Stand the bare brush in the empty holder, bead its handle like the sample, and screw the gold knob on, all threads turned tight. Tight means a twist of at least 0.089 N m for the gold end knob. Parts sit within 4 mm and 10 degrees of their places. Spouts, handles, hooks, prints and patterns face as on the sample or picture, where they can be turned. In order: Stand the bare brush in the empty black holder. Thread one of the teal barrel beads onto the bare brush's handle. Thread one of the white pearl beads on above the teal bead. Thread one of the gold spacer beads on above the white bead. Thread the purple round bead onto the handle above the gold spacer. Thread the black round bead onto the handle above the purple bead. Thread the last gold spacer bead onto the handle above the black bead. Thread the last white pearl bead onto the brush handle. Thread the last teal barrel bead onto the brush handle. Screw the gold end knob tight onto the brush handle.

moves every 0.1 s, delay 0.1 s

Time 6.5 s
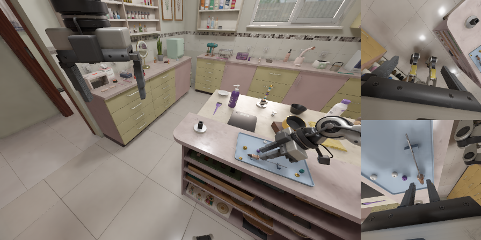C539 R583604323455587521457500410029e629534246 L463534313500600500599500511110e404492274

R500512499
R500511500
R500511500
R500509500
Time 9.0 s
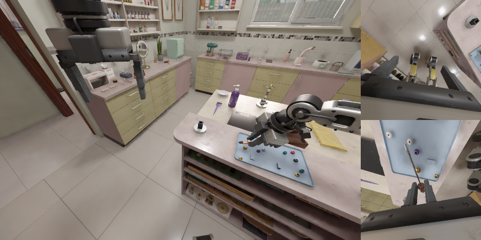C539 R571596332483595527491526404018e625530262 L464534313500600500599500511110e404492274

R486491513505489486500e487487527
R486492513506489486500
R486493513506489486500
R486493513506489486500
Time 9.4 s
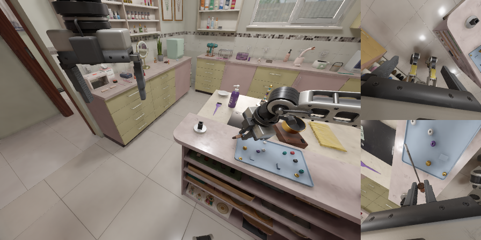C540 R567596338497594533515533407018e622530274 L465539311500600500599500512110e406496272

R485493513506490487500
R486494513505490487500
R486494514505489486500
R484494515506489486500
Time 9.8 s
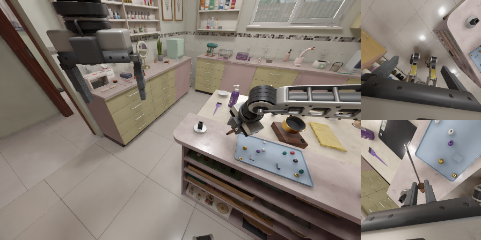C540 R560593343511590542537536414018e615527284 L465539311500600500599500512110e406496272

R482495515506489486500e476491522
R482496516506489486500e474491521
R482496516506489486500
R481498516506489487500
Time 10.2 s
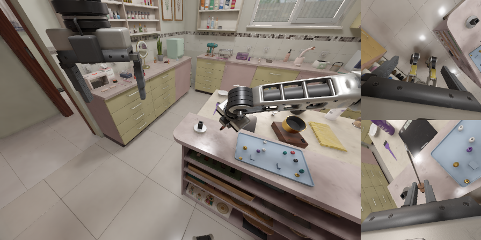C539 R551587351522582552557532425018e602519294 L463535313500600500599500511110e404492274

R481499516506489487500
R481500516506489486500
R481500516506489486500
R481500516505490487500
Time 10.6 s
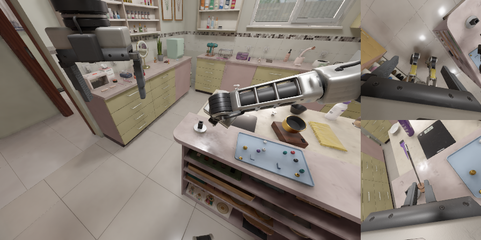C539 R543586358529572563575524439018e590518302 L463534313500600500599500511110e404492274

R480500516505490487500
R480500516506489486500
R480500515506489486500
R483500513505490488500
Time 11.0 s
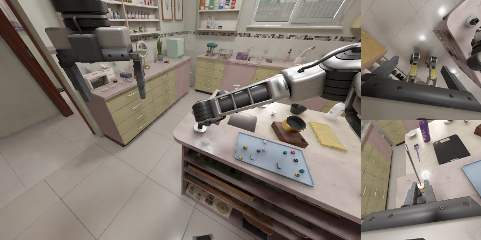C539 R534586365532560574588512453018e578518307 L463534313500600500599500511110e404492274

R486500511504492491500
R491503507503495494500
R495505504501497497500
R498503502
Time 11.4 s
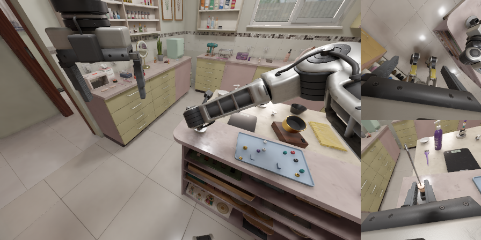C539 R528587370531550581593501464018e570519309 L463534313500600500599500511110e404492274

R499501500500500500500
hold
hold
hold
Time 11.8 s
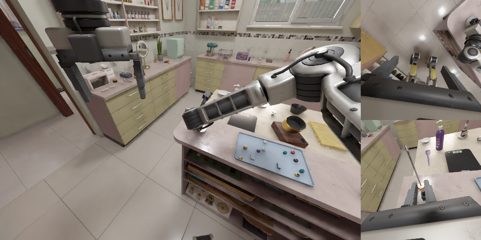C539 R528587370530550581594500465018e569520310 L463534313500600500599500511110e404492274

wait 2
R500505499500501499500
R500510499499502499500
R500512499
R501510500
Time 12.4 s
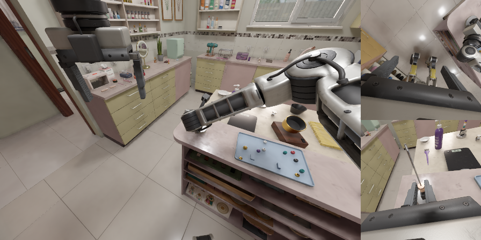C539 R528590370532550580593499463018e568521310 L463534313500600500599500511110e404492274

R500509500
R500509500
R500509500
R500509500
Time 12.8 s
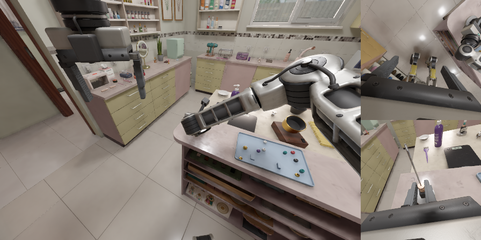C539 R528594370532550580593499463018e567524311 L463534313500600500599500511110e404492274

R499510499
R500510499
R500507499
hold
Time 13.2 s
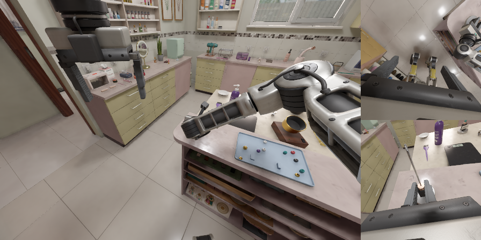C539 R528598370532550580593499464018e566527311 L463534313500600500599500511110e404492274

hold
hold
R499500499500500500511
hold
hold
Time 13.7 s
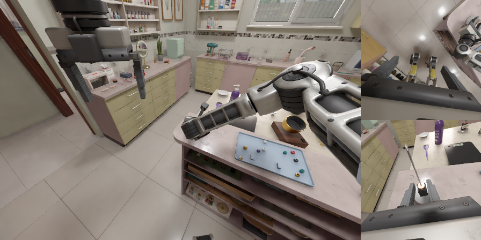C539 R528599370532550580593499464029e565527311 L463534313500600500599500511110e404492274

hold
R499497496
R496493489
R497490484498501501500
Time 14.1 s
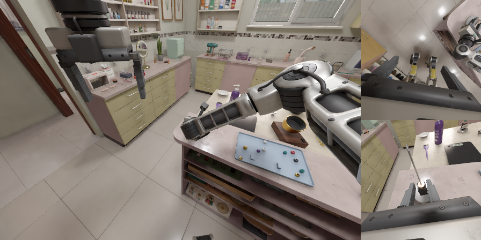C539 R527598369532550580593499464029e565527311 L463534313500600500599500511110e404492274

R502490482496501503500
R513493483492503505493
R525497484488504508500
R533501486486505510500
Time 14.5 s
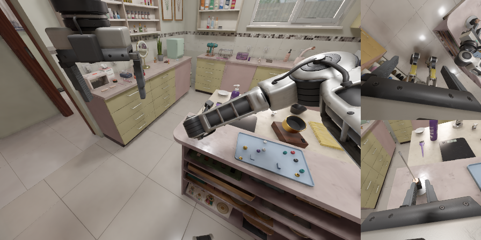C539 R530594361531559574592501461022e570523310 L463534313500600500599500511110e404492274

R536503487486505510500e543490483
R537504487486505510500
R539506486485505510500
R540507485485505511500e545508472
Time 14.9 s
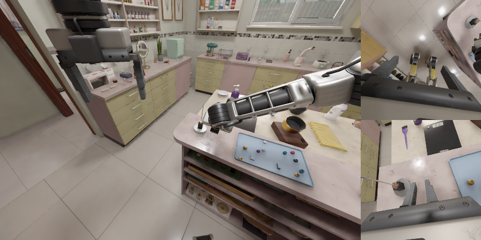C539 R546596355525578558588506453022e589519302 L463535313500600500599500511110e404492274

R540505486486506510500e544511469
R540505486486506510500
R540505486485505510500
R540505486485505510500
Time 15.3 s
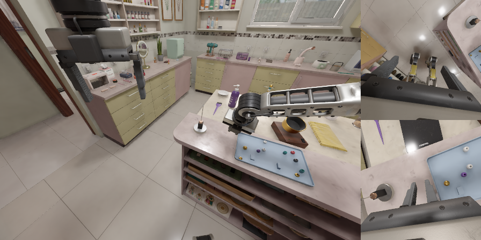C539 R564598348515592537583509444022e608522289 L463534313500600500599500511110e404492274

R540505485486505510500
R540504485486505510500
R539504486485505510500
R539504486485505510500
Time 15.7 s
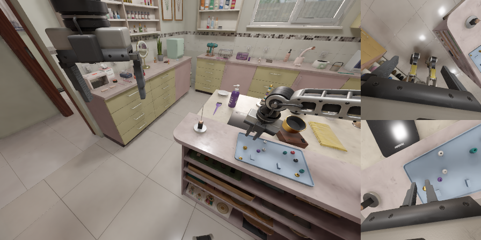C539 R582600342502599516577509436022e618525277 L463534313500600500599500511110e404492274

R539504485486505510500
R539503485486505510500
R539502485485505510500
R538502486485505510500
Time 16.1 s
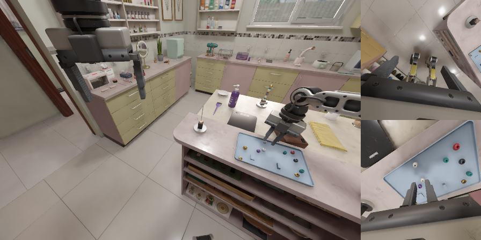C539 R599602335486599494570506429022e622528271 L463534313500600500599500511110e404492274

R537503487486504509500e495502508
R531503489489503508500e494502512
R520504493492503506500
R512508496495502503500
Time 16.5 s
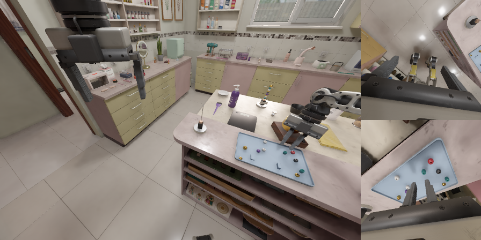C539 R613603330472593477565501424022e620529274 L463534313500600500599500511110e404492274

R506511498
R503509499
hold
hold
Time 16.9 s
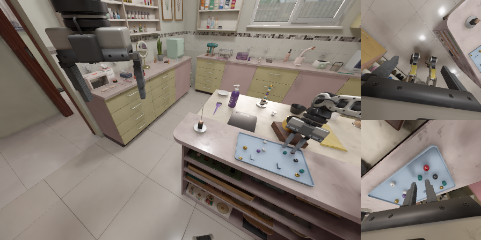C539 R616606329470592475565500424022e619531276 L463534313500600500599500511110e404492274

hold
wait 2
R500507500
R501512500
R501513500
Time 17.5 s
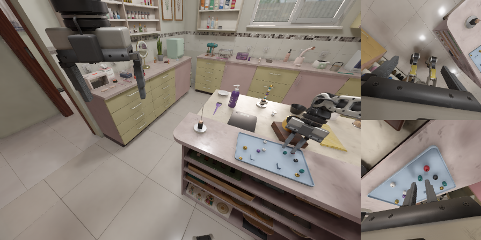C539 R616607329470592475564500424022e618532277 L463534313500600500599500511110e404492274

R500511500
R499506501
R500502500
hold
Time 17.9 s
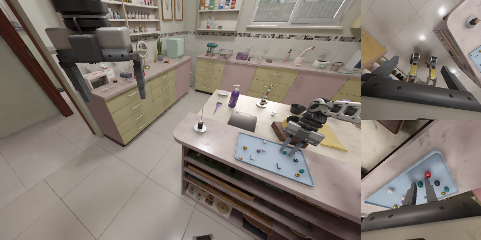C539 R616612329470592475564500424022e618534278 L463534313500600500599500511110e404492274

R500500500500500500487
hold
R500500500
hold
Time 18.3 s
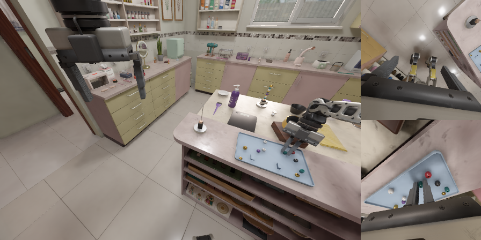C539 R616612329470592475565500424012e618534278 L463534313500600500599500511110e404492274

R500499500
R500491500
R497482502
R485476507500502500500
R472473513500505500500
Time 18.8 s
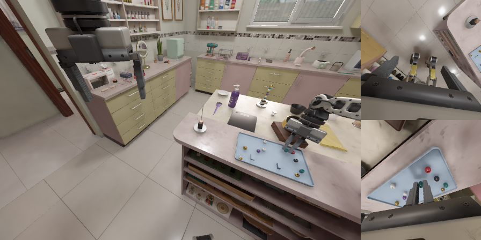C539 R615607330470592475564500423012e618532277 L463534313500600500599500511110e404492274

R463474518500506500500
R457478520500506500500e492490512
R455480521500506500500e489489515
R456480521500507500500e487489517
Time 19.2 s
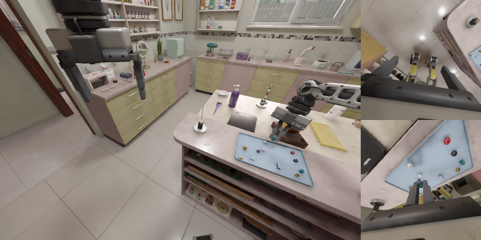C540 R599600338469592478558500419012e619532279 L465538311500600500599500512110e406496272

R456479521500507500500
R456479520500506501500
R456480520500506501500
R456480521500507500500
